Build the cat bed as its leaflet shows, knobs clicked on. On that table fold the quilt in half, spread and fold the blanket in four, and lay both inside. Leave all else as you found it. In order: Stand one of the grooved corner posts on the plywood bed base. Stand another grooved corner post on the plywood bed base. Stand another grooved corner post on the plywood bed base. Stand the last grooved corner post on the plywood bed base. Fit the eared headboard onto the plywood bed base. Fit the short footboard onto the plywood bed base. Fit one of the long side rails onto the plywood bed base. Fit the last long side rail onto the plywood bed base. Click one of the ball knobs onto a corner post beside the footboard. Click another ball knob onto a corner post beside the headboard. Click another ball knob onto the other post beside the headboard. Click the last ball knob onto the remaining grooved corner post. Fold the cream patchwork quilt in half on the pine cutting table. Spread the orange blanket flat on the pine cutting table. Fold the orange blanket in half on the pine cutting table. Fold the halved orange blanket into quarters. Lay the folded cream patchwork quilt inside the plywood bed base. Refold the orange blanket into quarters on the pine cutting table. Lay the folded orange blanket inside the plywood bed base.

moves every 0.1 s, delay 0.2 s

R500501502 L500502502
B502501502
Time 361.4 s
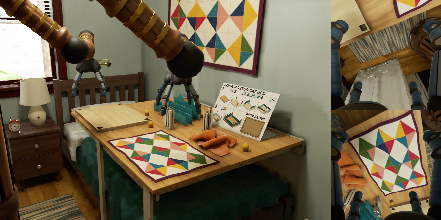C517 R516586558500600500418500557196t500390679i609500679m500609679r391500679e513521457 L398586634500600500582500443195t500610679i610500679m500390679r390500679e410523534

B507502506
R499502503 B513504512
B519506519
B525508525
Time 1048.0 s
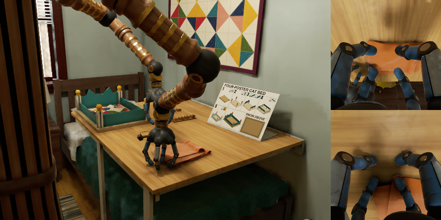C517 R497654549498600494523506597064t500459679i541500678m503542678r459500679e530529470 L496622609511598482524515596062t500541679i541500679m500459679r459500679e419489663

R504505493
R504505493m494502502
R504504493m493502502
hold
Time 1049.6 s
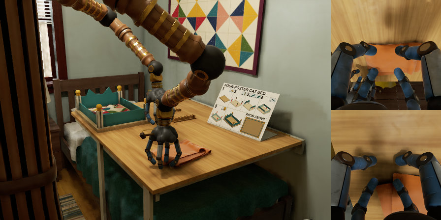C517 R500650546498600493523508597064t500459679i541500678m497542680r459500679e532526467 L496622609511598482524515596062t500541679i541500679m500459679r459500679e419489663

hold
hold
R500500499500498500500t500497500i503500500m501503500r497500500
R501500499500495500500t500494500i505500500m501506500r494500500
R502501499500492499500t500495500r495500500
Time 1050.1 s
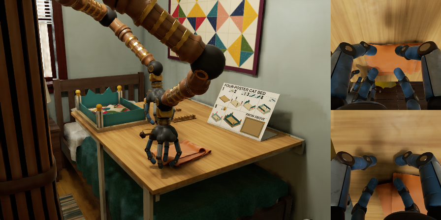C517 R500649546498600492523508597062t500459679i541500678m499541679r459500679e532526468 L496622609511598482524515596062t500541679i541500679m500459679r459500679e419489663

R502501500500490499500m500503500
R503500500499487499500
R504500499499486499500e507487513
R504500499500485500500
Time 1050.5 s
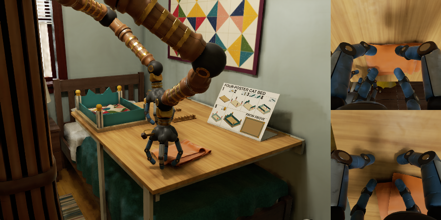C517 R501649546500600492510508599073t500454679i546500679m500546679r454500679e534523471 L496622609511598482524515596062t500541679i541500679m500459679r459500679e419489663

R504500500500485500500
R504500499500485499500
R504500499500485499500
R504500499499486499500
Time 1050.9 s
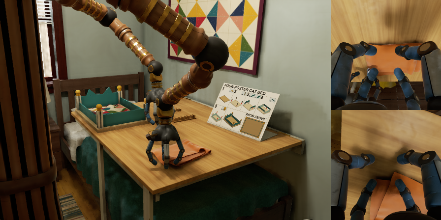C517 R503649546502600492489509599073t500454679i546500679m500546679r454500679e536520474 L496622609511598482524515596062t500541679i541500679m500459679r459500679e419489663

R504501499499486499500
R504501499500485499500e505487511
R504500500500485499500e505487509
R504500499499485499500e502496502
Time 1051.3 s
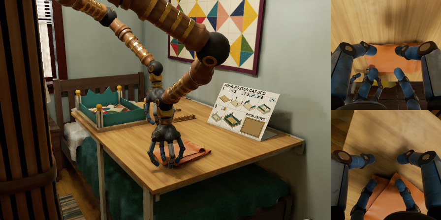C517 R505649546506599492464510593073t500454679i546500679m500546679r454500679e538515479 L496622609511598482524515596062t500541679i541500679m500459679r459500679e419489663

R504500499499486499500e500502495
R503500499500487499500e501499497
R503500499500489499500
R502501499500492500500
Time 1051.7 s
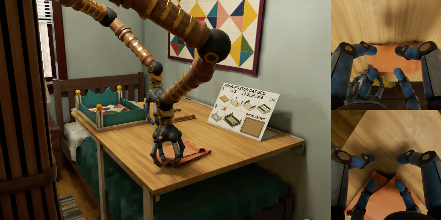C517 R508649546509599493444511582073t500454679i546500679m500546679r454500679e538514479 L496622609511598482524515596062t500541679i541500679m500459679r459500679e419489663

R501501499500494500500
hold
hold
R500500499
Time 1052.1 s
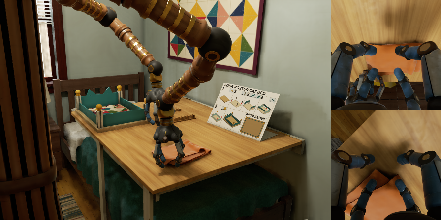C517 R509649546510599494435511575073t500454679i546500679m500546679r454500679e539513480 L496622609511598482524515596062t500541679i541500679m500459679r459500679e419489663

hold
hold
R499503499e499503498
R499505499e497508494
R500506499e496510493
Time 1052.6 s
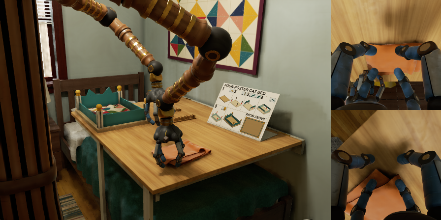C517 R509649546510599494435511575073t500454679i546500679m500546679r454500679e539513480 L496622609511598482524515596062t500541679i541500679m500459679r459500679e419489663

R500506499e496509493
R500506498e497506496
R500506499
hold
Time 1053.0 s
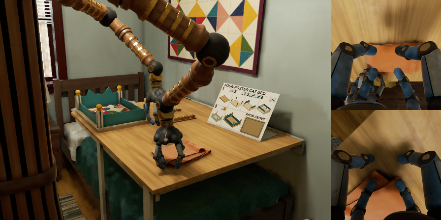C517 R509651546510599494435512575073t500454679i546500679m500546679r454500679e537518476 L496622609511598482524515596062t500541679i541500679m500459679r459500679e419489663

hold
hold
R499502499
hold
hold
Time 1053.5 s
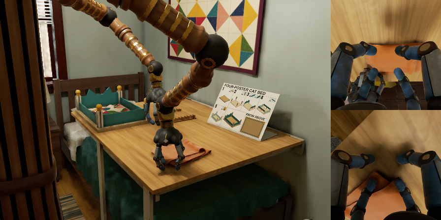C517 R509652546510599494435511575073t500454679i546500679m500546679r454500679e536518476 L496622609511598482524515596062t500541679i541500679m500459679r459500679e419489663

hold
R500502499
R500503499m500501500r499501500
hold
Rm500501501
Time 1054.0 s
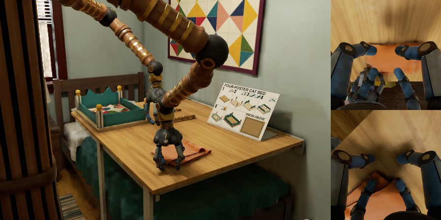C517 R509653546510599494435511575073t500454679i546500679m500546678r454500679e536519476 L496622609511598482524515596062t500541679i541500679m500459679r459500679e419489663

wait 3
R500503499m500502501
hold
Rr499501501
R500503498
hold
Rt500503500i498500500m500498500r502500500
R501503499499498499500t500508500i492500500m500492500r508500500
R502503499499496499500t500512500i489500500m500488500r512500500
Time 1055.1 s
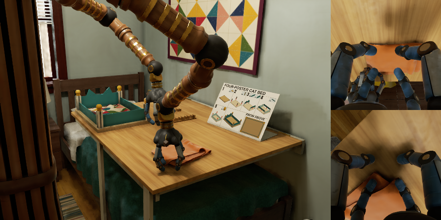C517 R509653546510599495435511575072t500454679i546500679m500546679r453500679e536519476 L496622609511598482524515596062t500541679i541500679m500459679r459500679e419489663

R503503499499496499500t500504500i496500500m500497500r505500500
R503503499499496498500t500507498i490500497m500491497r511500497
R502503499500495498500t500502500i498500500m500498500r503500500
R502502499500495499500t500503501i497500501m500497501r504500501
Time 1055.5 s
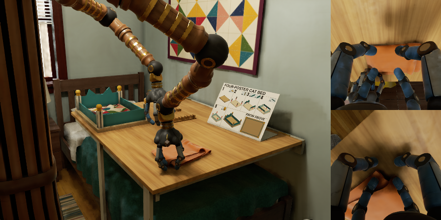C517 R510653546512599495432512572055t500463679i538500679m500537678r462500679e536518477 L496622609511598482524515596062t500541679i541500679m500459679r459500679e419489663

R502502500499496499500t500501500i500500501m500500501r501500500
R502502500499496499500t500510496i486500495m500487495r514500495
R502502500500496499500t500501500i499500500m500499501r500500501e500500502
R502502500500496499500t500498501r497501502e499503498
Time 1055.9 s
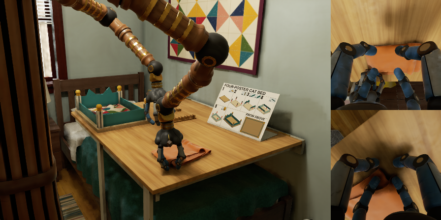C517 R511653547514599496428513568048t500466679i535500679m500534678r467500678e536517478 L496622609511598482524515596062t500541679i541500679m500459679r459500679e419489663

R501501499t500495502r493501503e500502497
Rm500504501r493501503
hold
Rm500503501r494500502
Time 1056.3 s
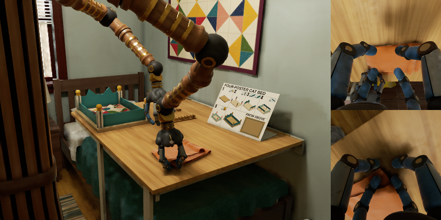C517 R512653547515599496424514564045t500467678i533500678m500531678r469500678e536518477 L496622609511598482524515596062t500541679i541500679m500459679r459500679e419489663

hold
Rm500502501
Rm500502501
R500502499500499500500t500503500i497500500m500497500r502500500
R501502499500495499500t500504500i496500500m500495500r505500500
R502502499500493499500t500504500i496500500m500495500
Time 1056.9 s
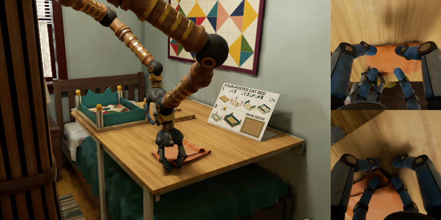C517 R512653547515599496424514564047t500467679i533500679m500533679r466500679e536518477 L496622609511598482524515596062t500541679i541500679m500459679r459500679e419489663

R501502499500492499500t500504500i495500500m500495500r505500500e501498501
R501502499500491499500t500504500i495500500m500496500r505501500e500501498
R501502498500491499500t500504499i494500498m500494498r506501498e499502496
R501501498500492499500t500500501i499500500m500499500r500501500e500501497
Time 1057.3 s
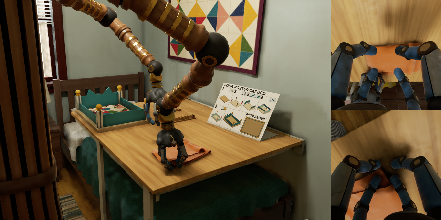C517 R513653547517599498418515555036t500472679i528500679m500528679r471499679e537518477 L496622609511598482524515596062t500541679i541500679m500459679r459500679e419489663

R501501499500492498500t500502500i497500499m500497499r503501499
R502502499500492498500t500506497i492500496m500491496r508501496
R502501499500492499500t500501500i501500501m500501501r500501502e501498499
R502501499500492499500t500498501i503500502e500501495
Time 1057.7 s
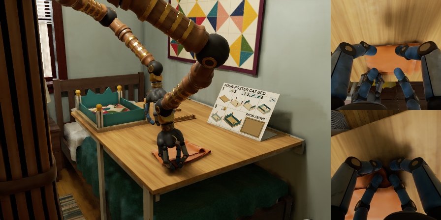C517 R514653547520598501412517544029t500475679i524500678m500524678r475500677e537517477 L496622609511598482524515596062t500541679i541500679m500459679r459500679e419489663

R501501499500491499500r495500504e500502494
R501501499500492499500r495500503
Rm500501500e500500498
Rr495501502
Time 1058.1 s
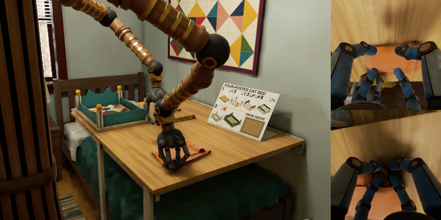C517 R515653547521598503407519532030t500475679i525500679m500525679r477500678e537518474 L496622609511598482524515596062t500541679i541500679m500459679r459500679e419489663

Rr495501501
hold
Rr495501501
hold
R500500499
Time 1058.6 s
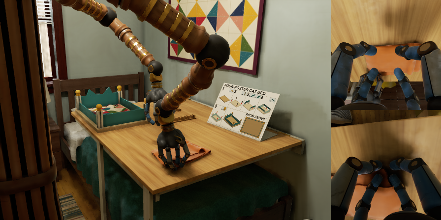C517 R515653547521598503407519530031t500475679i525500679m500525679r474500679e536519473 L496622609511598482524515596062t500541679i541500679m500459679r459500679e419489663

R500497499r496501502
R500492499
R500486500
R499483500500501500500r501500500
R499485500500506502500r503500499
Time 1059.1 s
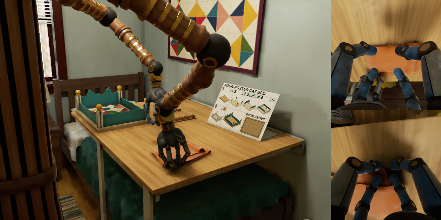C517 R515650547521598503407519530031t500475679i525500679m500525679r471501680e538516473 L496622609511598482524515596062t500541679i541500679m500459679r459500679e419489663

R499487501500512504500
R500489501501514504500r503499499
R500490501501515504500
R499490501501515505500
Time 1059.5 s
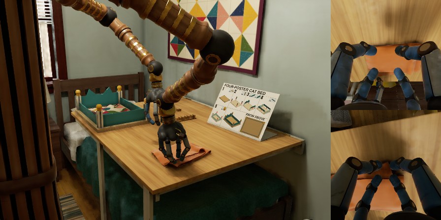C517 R515644548518598501411516542031t500475679i525500679m500525679r473501680e539515469 L496622609511598482524515596062t500541679i541500679m500459679r459500679e419489663

R500490502501515505500
R500490502501515504500
R499490501501516504500
R499491501500516505500e501500493
